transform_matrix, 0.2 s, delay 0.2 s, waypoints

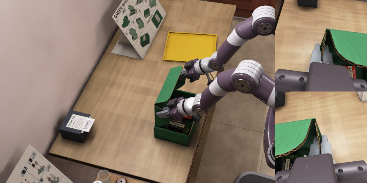R 571 -115 184, 78 3 -63, 5 -100 1, 7. L 572 113 186, 78 -4 -63, -6 -100 0, 7. Base. Camera 201 1067 1489, 29 -60 -75, -93 -36 -7
right matrix: 0.630 0.051 0.775 0.571 0.038 -0.999 0.035 -0.115 0.776 0.008 -0.631 0.184; gripper: 0.007
left matrix: 0.626 -0.057 0.777 0.572 -0.039 -0.998 -0.041 0.113 0.779 -0.005 -0.628 0.186; gripper: 0.007
base: 0.000 0.000 0.000

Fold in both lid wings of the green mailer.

right matrix: 0.612 -0.084 0.786 0.568 -0.060 -0.996 -0.060 -0.111 0.789 -0.011 -0.615 0.182; gripper: 0.000
left matrix: 0.611 0.078 0.788 0.569 0.052 -0.997 0.058 0.109 0.790 0.005 -0.613 0.183; gripper: 0.000
